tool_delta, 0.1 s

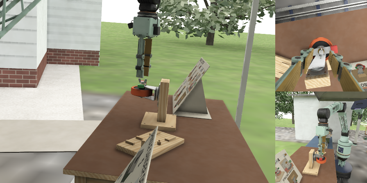R 41 223 1419, 0 100 0, 42 0 91, 50. Base. Camera 450, 2 22 98, 100 -7 0

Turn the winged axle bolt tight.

R509497468500500499534 B500500500
